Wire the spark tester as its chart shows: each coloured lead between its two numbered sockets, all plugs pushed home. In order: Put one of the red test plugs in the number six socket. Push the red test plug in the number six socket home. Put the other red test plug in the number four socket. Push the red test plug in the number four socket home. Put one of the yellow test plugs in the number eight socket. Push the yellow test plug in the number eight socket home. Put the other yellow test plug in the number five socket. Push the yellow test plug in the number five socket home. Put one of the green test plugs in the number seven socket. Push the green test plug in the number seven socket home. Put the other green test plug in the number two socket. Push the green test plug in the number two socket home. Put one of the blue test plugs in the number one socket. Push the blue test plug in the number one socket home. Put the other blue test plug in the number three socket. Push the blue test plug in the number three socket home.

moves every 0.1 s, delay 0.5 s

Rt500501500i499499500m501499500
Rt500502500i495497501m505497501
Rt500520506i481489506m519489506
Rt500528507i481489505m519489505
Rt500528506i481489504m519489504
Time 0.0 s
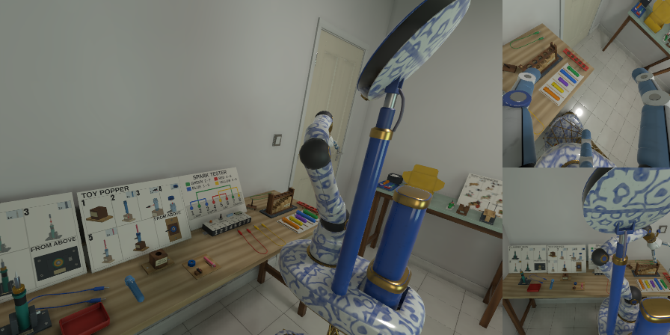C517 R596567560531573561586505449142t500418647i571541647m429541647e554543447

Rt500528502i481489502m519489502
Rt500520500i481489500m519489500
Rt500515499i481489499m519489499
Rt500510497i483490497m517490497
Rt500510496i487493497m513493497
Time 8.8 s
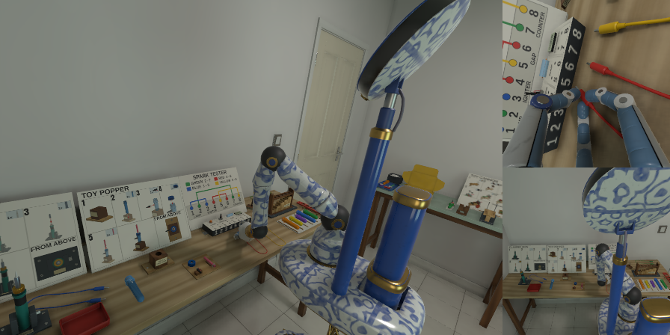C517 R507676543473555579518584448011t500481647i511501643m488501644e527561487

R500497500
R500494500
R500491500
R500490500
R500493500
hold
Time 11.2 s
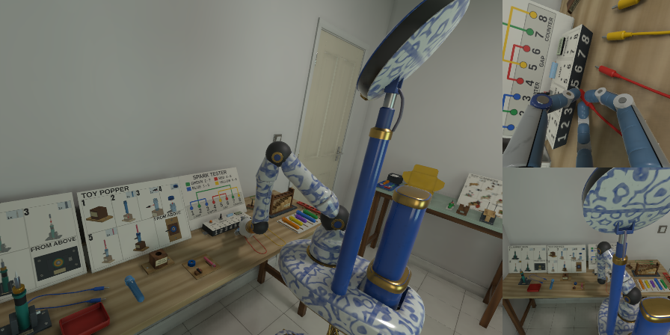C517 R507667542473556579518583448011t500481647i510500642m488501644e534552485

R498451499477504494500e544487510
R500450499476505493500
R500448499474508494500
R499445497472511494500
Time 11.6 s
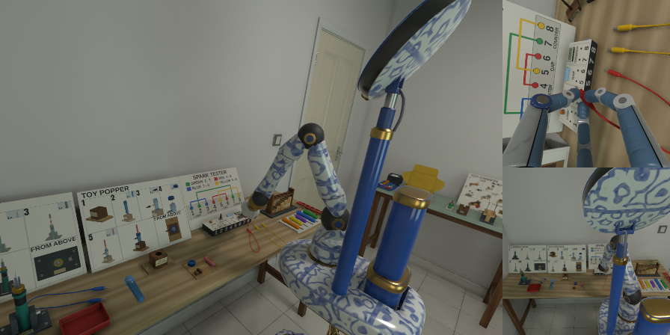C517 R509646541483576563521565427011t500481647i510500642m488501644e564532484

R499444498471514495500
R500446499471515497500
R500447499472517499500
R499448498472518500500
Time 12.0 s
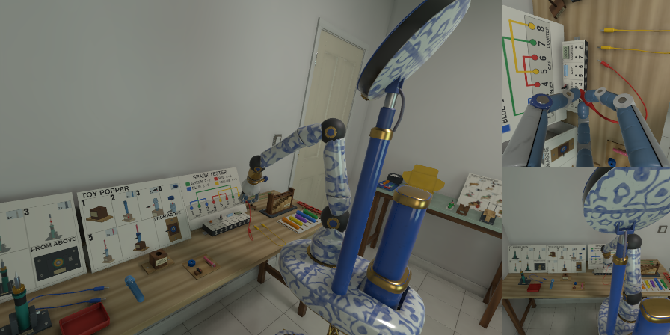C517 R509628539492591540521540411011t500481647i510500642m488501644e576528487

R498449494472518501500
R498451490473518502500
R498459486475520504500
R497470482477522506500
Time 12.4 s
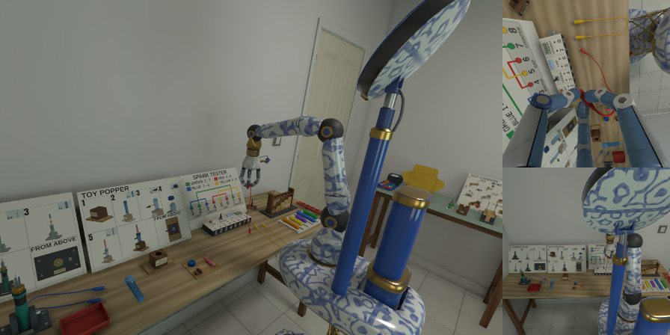C517 R509605537501600502503502400011t500481647i510500642m488501644e576529491

R496483480481525507500
R496493479484527507500
R497507479486527507500
R498520481488526507500
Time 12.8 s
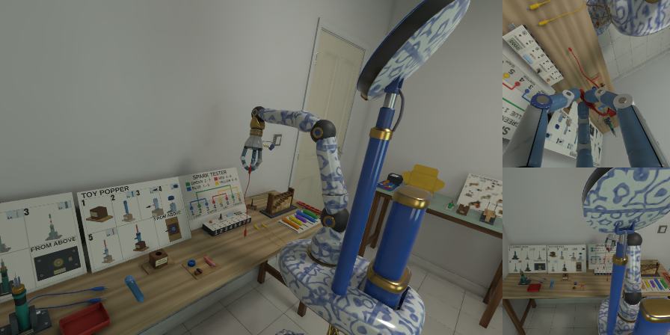C517 R508583532492592463474462411011t500481647i510500642m488501644e572532500

R497535488492519505500
R496546497497509503500
R495546515
R497538534
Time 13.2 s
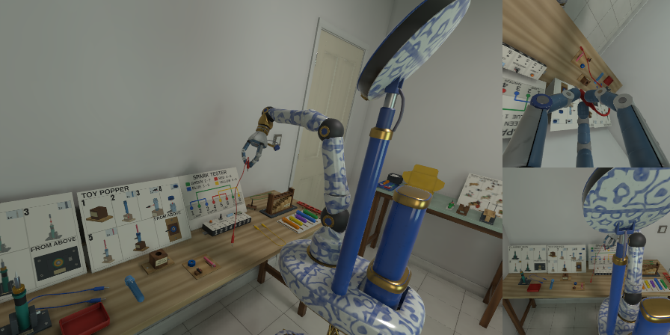C517 R506578524470582451454442433011t500481647i510500642m488501644e578529496

R499531548
R500529555
R500531555500501500500
R500535552
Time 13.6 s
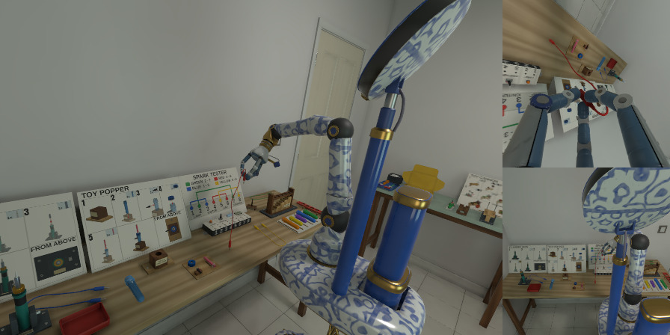C517 R504593520454574452446433449011t500481647i510500642m488501644e585527490

R501540547
R502545542
R502550537
R501553533e484533533
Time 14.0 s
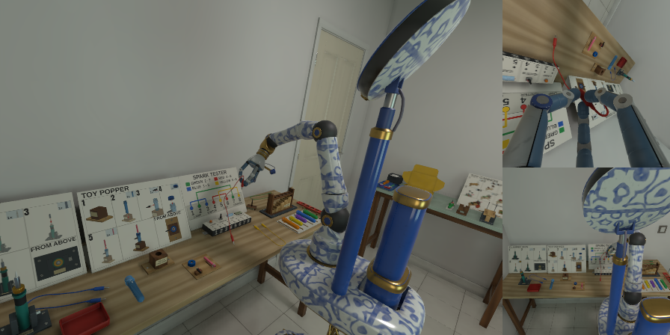C517 R503608543454574451445433450011t500481647i510500642m488501644e573535509

R501556525
R500559515
R501552508
R501540503
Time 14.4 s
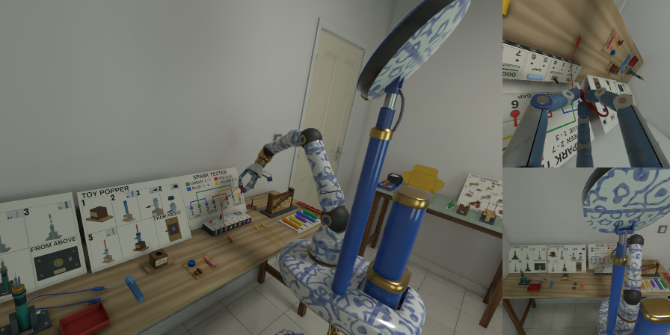C517 R503624559454574451445433450011t500481647i510500642m488501644e567543522

R500523500
R500510499
hold
hold
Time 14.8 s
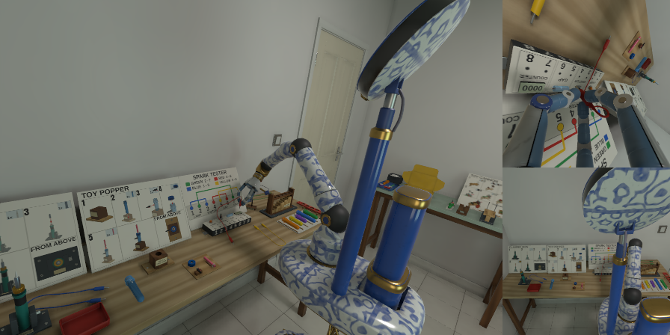C517 R503648568454574451445433450011t500481647i510500642m488501644e562557535

R500499500
hold
hold
R500502501
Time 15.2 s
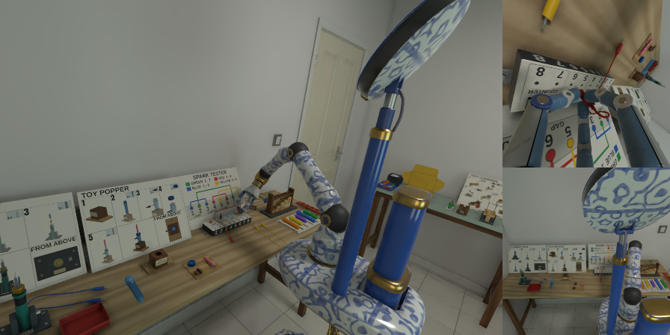C517 R504656569454574452445433450011t500481647i510500642m488501644e561563539

R499505501
R499507502
R498506502
R497505501
R496504500
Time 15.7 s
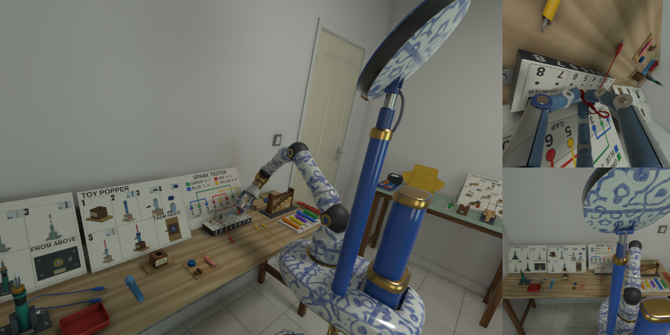C517 R504656569454574452445433450011t500481647i510500642m488501644e561563539

R496504499
R496503499
R496503499
R497502500
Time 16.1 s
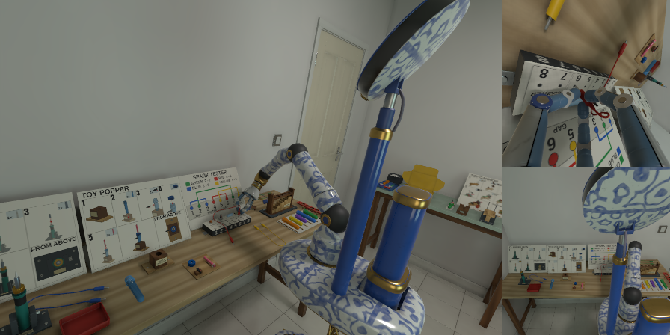C517 R503659569454574452445433450011t500481647i510500642m488501644e560564540

R498502500
R500502500
hold
hold
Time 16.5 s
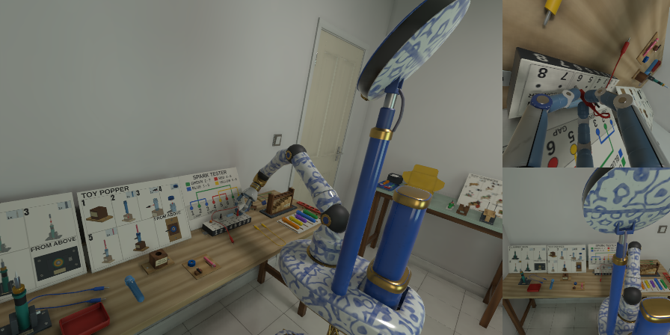C517 R501660569454574452445433450011t500481647i510500642m488501644e559566540

hold
hold
hold
hold
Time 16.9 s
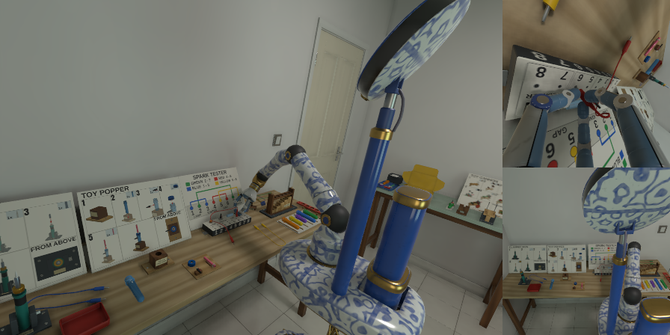C517 R500661569454574452445433450011t500481647i510500642m488501644e559567541

R500501500
R500502500
R500503500
R500504500
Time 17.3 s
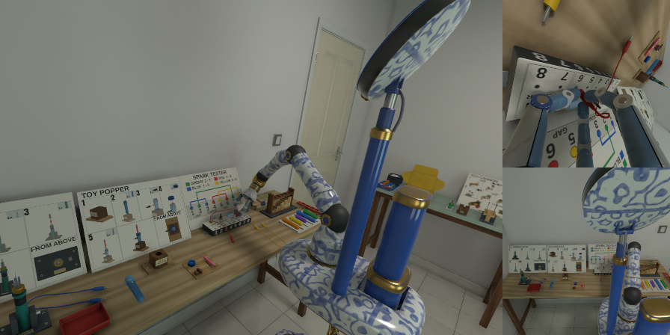C517 R501661569454574452445433450011t500481647i510500642m488501644e559567541

R500505500
R499505499
R499504499
hold
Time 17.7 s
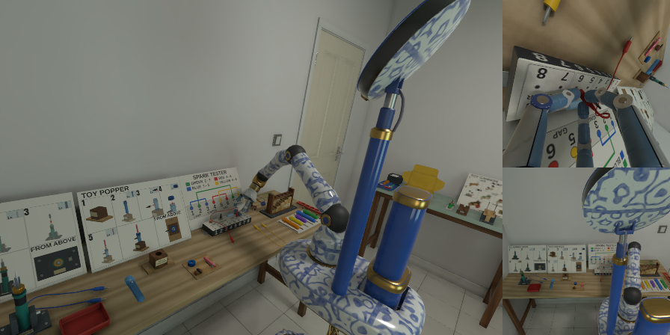C517 R501662569454574452445433450011t500481647i510501642m488501644e559567541

hold
R500501500
Rt500501500i491501497m511499495
Rt500502500i505507505m496506503
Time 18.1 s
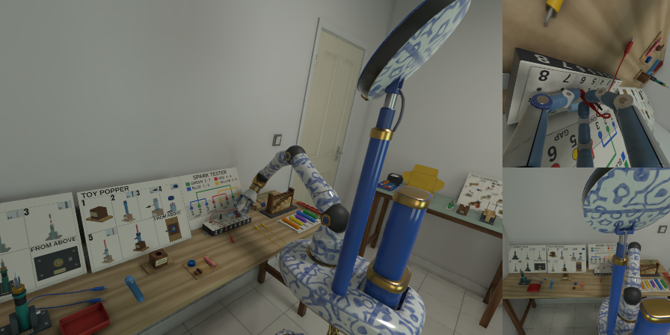C517 R500663569454574452445433450011t500481647i510501642m489502644e558568541

Rt500502500i506508505m496507503
R499500499502500498500i506509504m496508503
R498498498506500494500i503505502m498505502
R497495497510500489500i500501500m500501500
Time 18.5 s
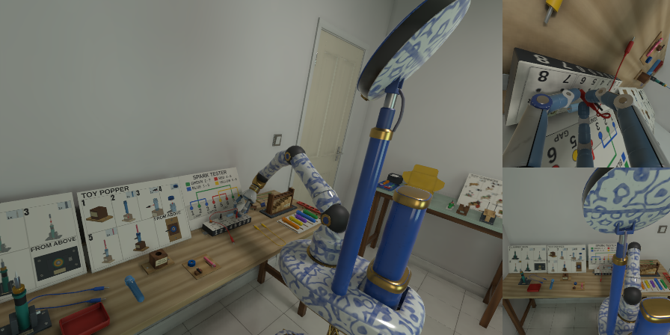C517 R501663569454574452445433450011t500481647i510501642m489502644e558568541

R497492497514500485500i499498499m501498499
R498491498517501483500e478478464
R498491498518501483500
R498491498518500482500i499499500
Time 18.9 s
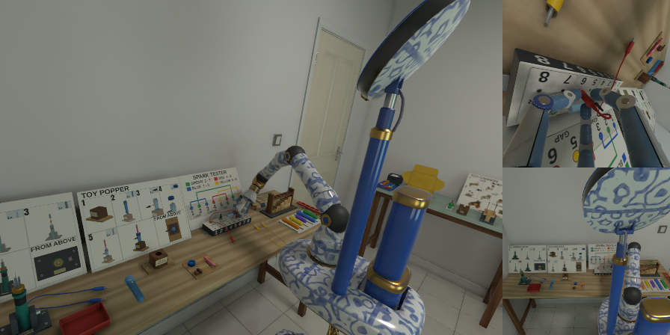C517 R500663569455576453444435448019t500483647i515510647m485510647e557566539

R498491499518500482500
R498493499514500487500
R499497500508500493500
R500499500
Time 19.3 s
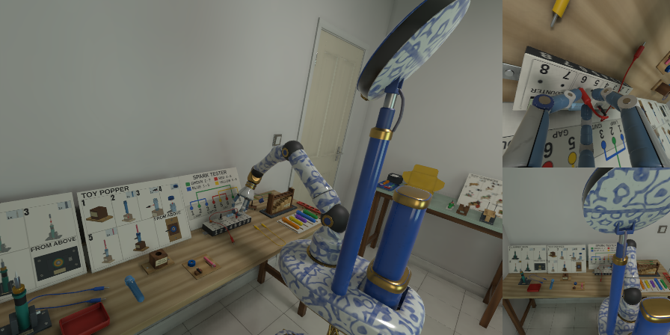C517 R500661569470590468434456439018t500483647i515509647m485509647e552559530

hold
hold
hold
R500499500t500504500i497498500m503499500
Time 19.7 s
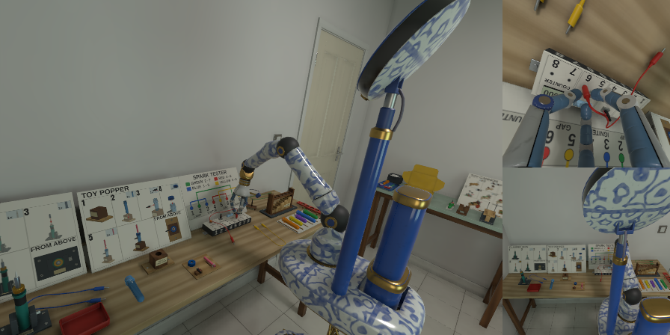C517 R500658569490599490427486433017t500483647i514508647m485508646e544555517

R499498499500501501500t500505500i495497500m504498500
Rt500505500i495497500m504498500
Rt500504500m504497500
R500501500t500506498i493496496m507496497
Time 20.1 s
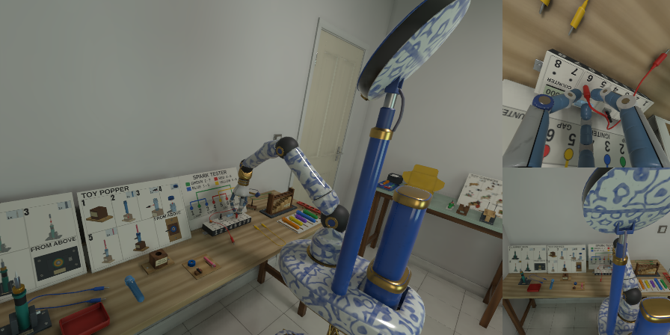C517 R500658569493599493427490433017t500483647i514508647m485508646e543555515

Rt500501500i499499500m502499500
R500502499
R500503500m500500501
R500504500
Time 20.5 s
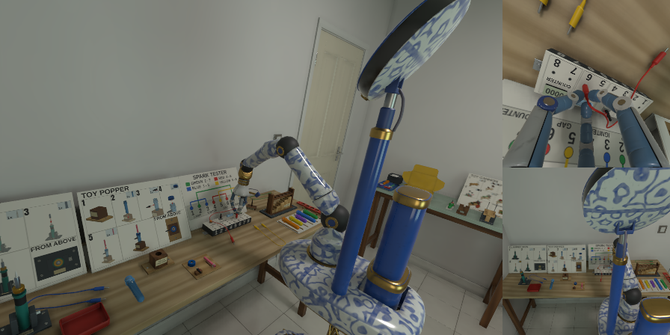C517 R500658568492599493426489433008t500488647i510506647m489507647e543554515

R500503500
R500504500i499500499m501499500
R500506500
R500507500
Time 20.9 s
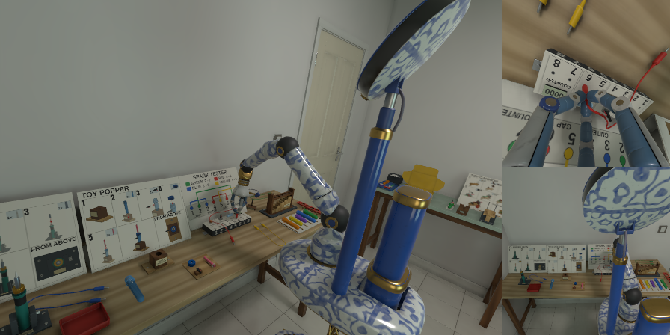C517 R500658568492599493426489433004t500490647i509505647m491505647e543554515

R500508499m502499499
R500509499
R500509500
R500508500
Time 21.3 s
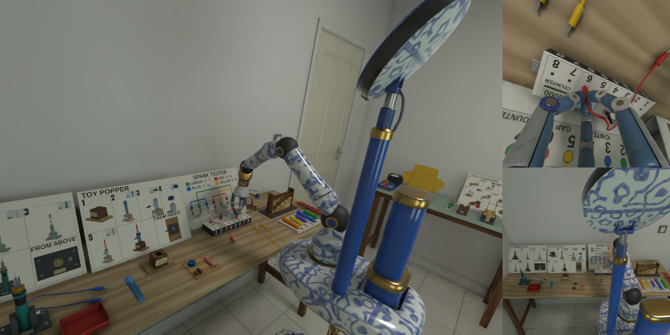C517 R500660568492599493426489433004t500490647i509505647m491505647e543555516

hold
Rm502498499
Ri498499500
Rt500496501i501500500m499499499
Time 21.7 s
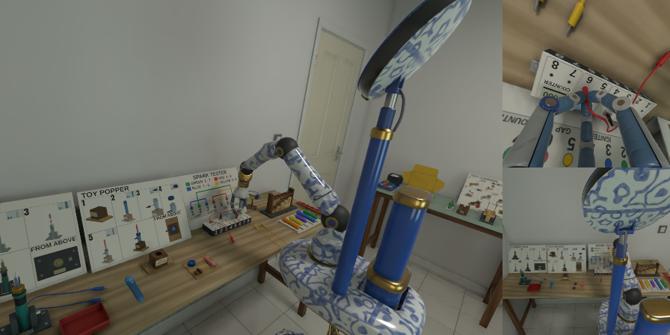C517 R500661568492599493426489433004t500490646i509506647m491506647e543556516

R500501499t500489501i507504500m493503499
R500497500t500487500i509505499m491504499
R500492500t500492500i509505500m491504500
R500490500t500499500i503502501m496502501
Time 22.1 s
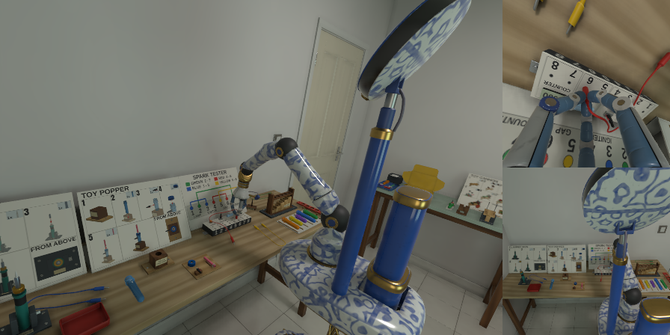C517 R500661568492599493426489433004t500490646i509506647m491506647e543556516

R500489500t500502500i500500501m500501501
R500486500
R500478500
R500470500499501500500t500501500
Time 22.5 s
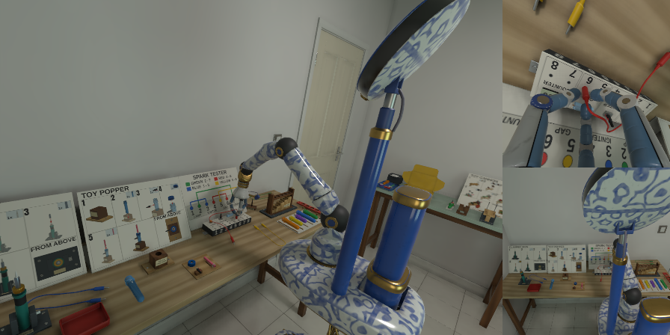C517 R500660568492599493426489433023t500479647i516510646m484509646e543555516

R499459497497505498500e505490490
R498455493495512496500e502493489
R496470488492520493500e495501494
R496491486490526491500
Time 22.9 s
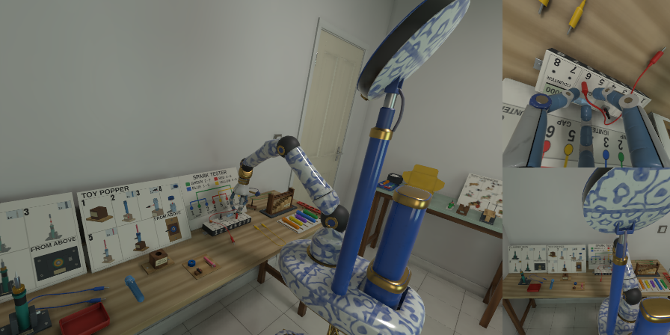C517 R500654568492599493426489433023t500480647i517510647m483510647e545552514

R495505484489529489500
R496510483490529488500
R495511483491529487500
R495511484491529486500
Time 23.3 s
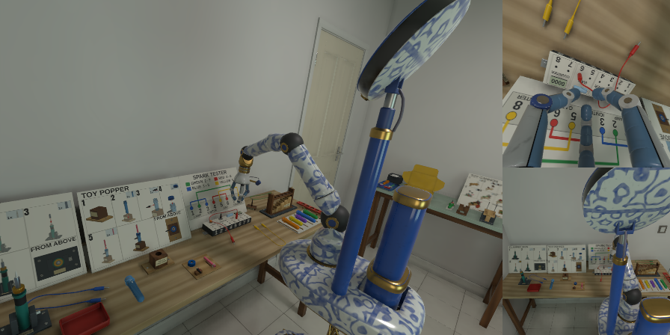C517 R499638565495599488416489447022t500481647i516510647m484510647e546550510

R495511484492528485500
R496510484492528484500
R496510483493527483500
R496511483494527482500
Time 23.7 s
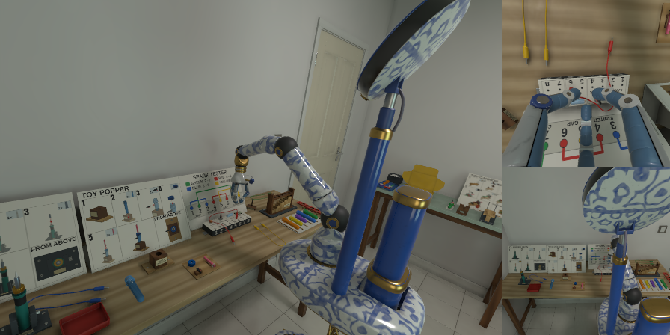C517 R497641558504597475401501487022t500481647i516510647m484510647e540556512

R495511483495526481500e485523501
R495511484495526481500e485524502
R496511484496525480500
R496512483496525479500
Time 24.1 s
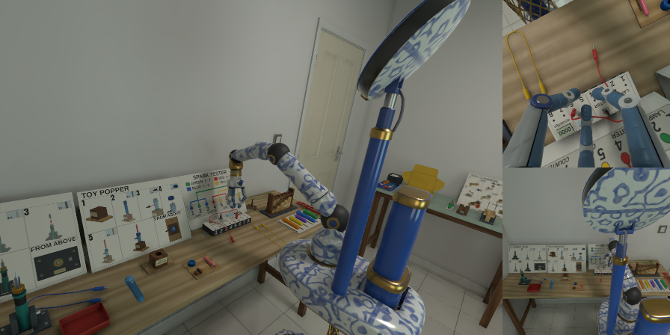C517 R496645551513591461406524526022t500481647i516510647m484510647e534564513

R496516481497524478500
R498521481498522478500
R501525483498515485500
R503526487499507494500
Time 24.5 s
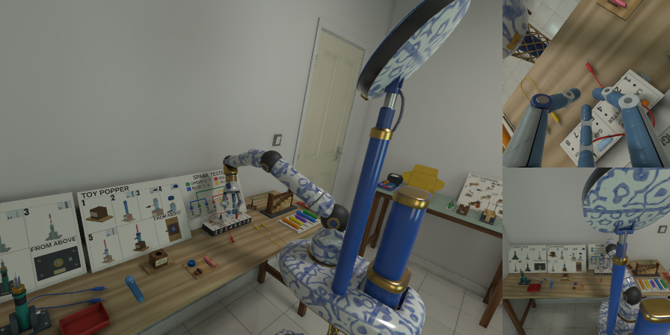C517 R494649545520585451428547552022t500481647i516510647m484510647e529571514

R503517493
hold
R500500500
hold
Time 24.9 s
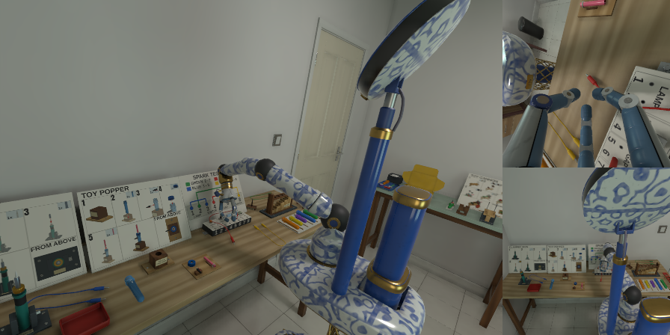C517 R493657536527575440468566568022t500481647i516510647m484510647e524582514

R500501499
R502504496500499500500
R504507491500498500500
R506512486500496500500
R507517484500495500500
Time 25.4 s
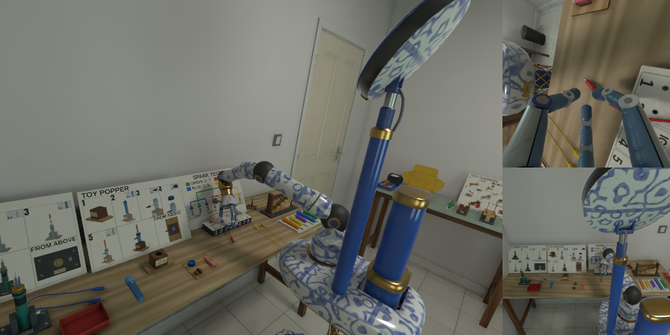C517 R494662534527574439470567568022t500481647i516510647m484510647e523583514

R505520487
R503519493e495508493
R501515498
R500510499500499500500
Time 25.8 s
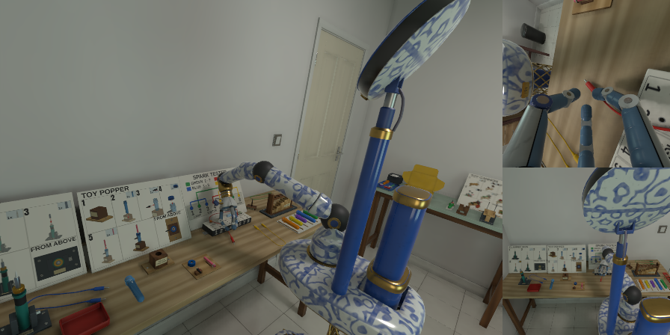C517 R495665531529574440467567567022t500481647i516510647m484510647e522582511

R500505500
R500502500
hold
hold
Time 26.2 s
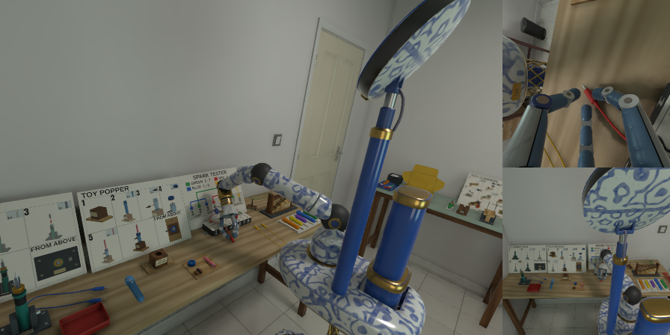C517 R497673527530574440466567566022t500481647i516510647m484510647e520585509

Ri492495500m507496501
Ri485491492m515491492
Ri485491492m515491492
Ri485492491m515492491
Ri483496490m517495490
Ri482499490m518498490
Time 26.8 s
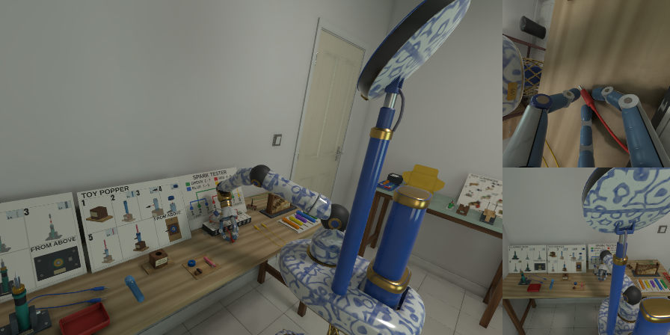C517 R497674527531574441465567566022t500481647i516510647m484510647e520586509

hold
hold
hold
R500496500
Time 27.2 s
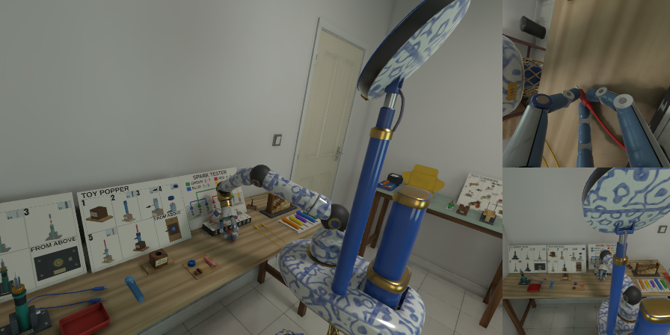C517 R497674527531574441465567566011t500481647i511502644m489502644e520586509

R500493500
R501490500
R501490500
hold
R500497500
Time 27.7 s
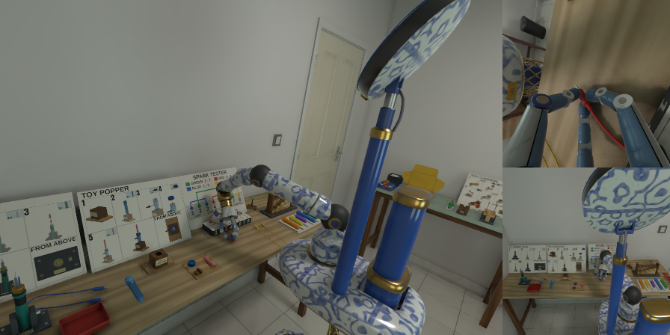C517 R497674527531574441465567566011t500481647i510501644m489502644e520586509

hold
hold
R500488500
R500473501501499500500
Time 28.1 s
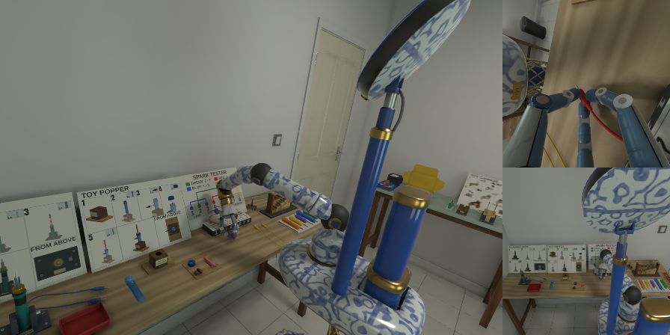C517 R497671527531574441465567566011t500481647i510501644m489502644e520584508

R500459508507495504500
R500452515513489507500
R501454521517484511500
R502460524519482513500e517460473
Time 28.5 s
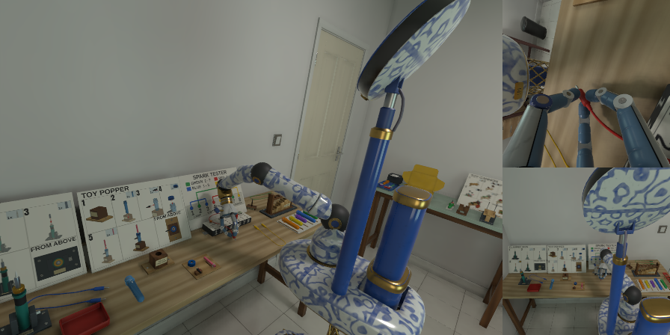C517 R497670527531574441465567566011t500481647i510501644m489502644e521582508

R502464526519481515500e521460473
R502465526519481517500e526460476
R502465526518481518500
R503465526517481519500
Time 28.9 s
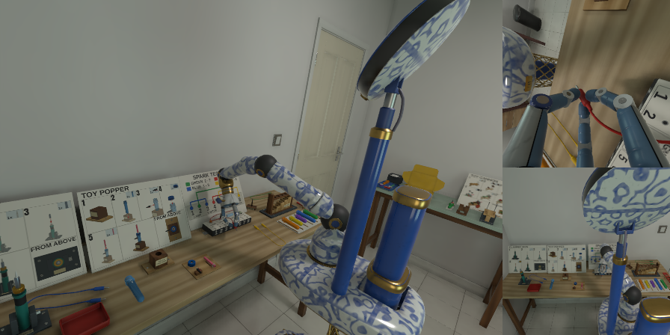C517 R497655530530581450457558569011t500481647i510502644m489502644e524572504

R503465527515481520500
R503466527513481521500
R501469528512481522500
R496475527511481523500
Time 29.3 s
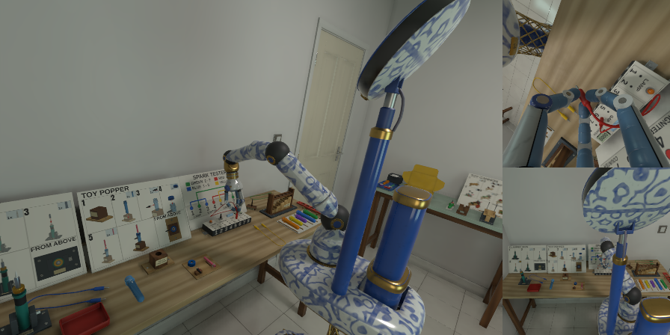C517 R497640542520596480430528565011t500481647i510502644m489502644e533555494

R482491527508482523500
R468508525506483522500
R462526519505485520500e489513528
R467536509504487519500e489514528
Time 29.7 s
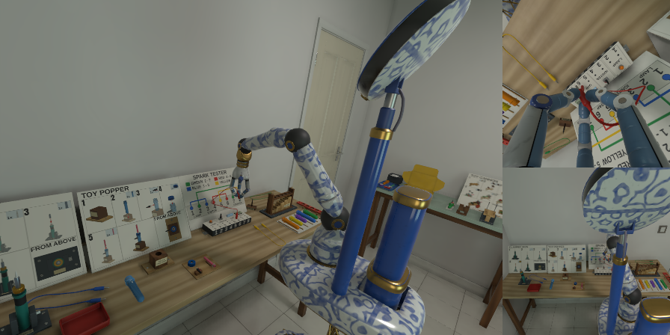C517 R498626553493600503411492546011t500481647i510501644m489502644e549540490

R491540490502491513500e500505518
R516540474501496507500e512496506
R526544470500499503500e510497504
R522548476
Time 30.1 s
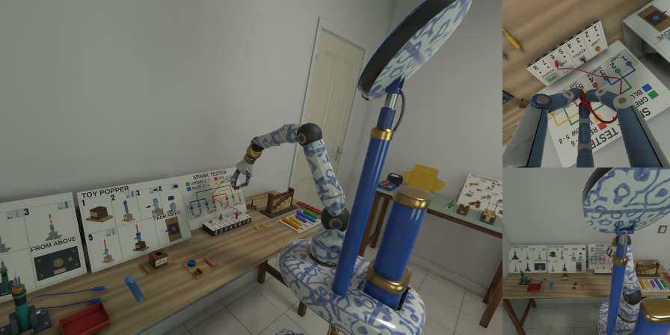C517 R490621564460591508411459519011t500481647i510501644m489502644e558537496

R511545487
R504535495
R501520499
hold
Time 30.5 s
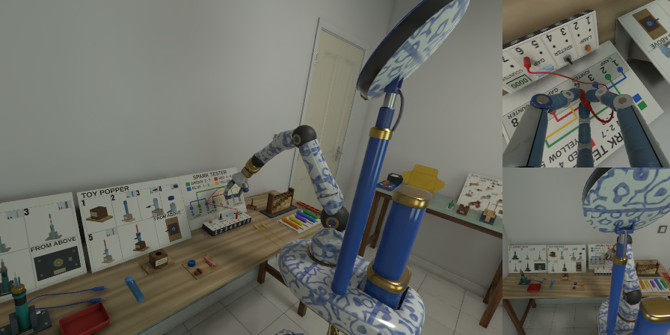C517 R486639560442582505419442505011t500481647i510501644m489502644e558539504

hold
hold
hold
hold
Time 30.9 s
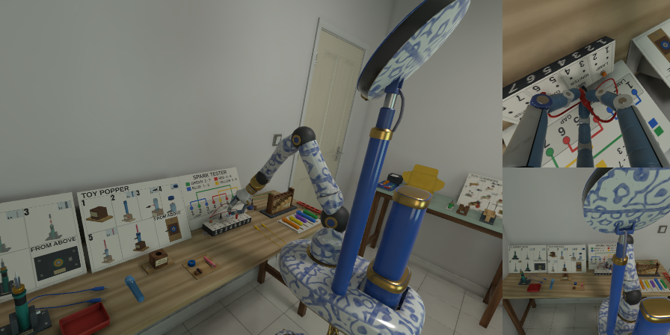C517 R490656555442581505419442505011t500481647i510501644m489502644e555543509

hold
R500505500
R500510500
R499510501
